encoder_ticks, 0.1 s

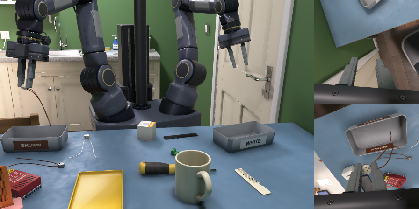R joints 51 -19 14 109 -15 63 -9, 278 -447 1100, 18 -19 -97, 44 89 -9, 15. L joints 25 -32 20 121 -16 68 136, 276 303 1123, 31 15 -94, -56 -77 -31, 32. Torso joints 502. Base. Camera 1216 -346 1304, -90 31 -30, 32 95 0
2624,1828,2211,3290,1881,2765,1950,15,2332,1683,2270,3422,1863,2820,3601,32,502,0,0,2048

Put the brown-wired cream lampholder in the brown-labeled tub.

2637,1840,2197,3356,1875,2683,1946,0,2332,1683,2271,3422,1863,2820,3601,32,502,0,0,2048
